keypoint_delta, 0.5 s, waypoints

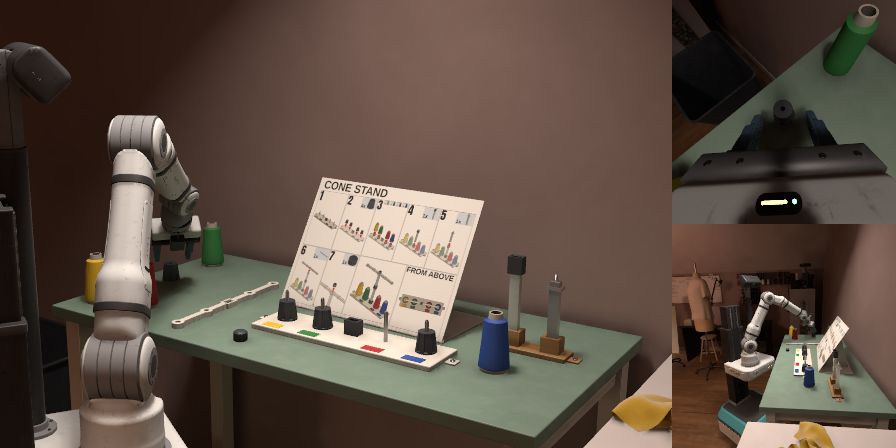R -387 587 2175, -19 76 62, 95 0 31, 62. Base. Camera 655, 0 23 97, 100 -1 0

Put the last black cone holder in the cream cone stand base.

R489548531499500499499501499 B500500500
